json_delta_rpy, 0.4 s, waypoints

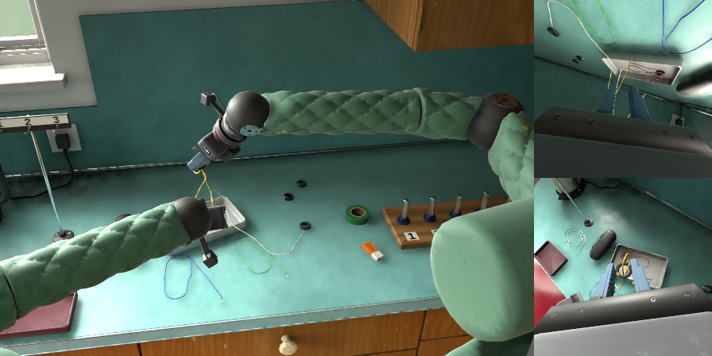R 835 244 244, 49 46 -74, 68 -73 1, 28. L 764 247 125, 73 -27 -63, 24 96 -14, 23. Camera -200 372 889, 80 -22 -56, -28 -96 -2

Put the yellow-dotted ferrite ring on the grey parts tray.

{"right": {"position": {"x": 0.1, "y": -0.3, "z": 0.0}, "grip": 0.00}, "left": {"position": {"x": 12.4, "y": -8.3, "z": -14.9}, "rotation": {"roll": -0.1, "pitch": 0.1, "yaw": 0.0}, "grip": 0.15}}
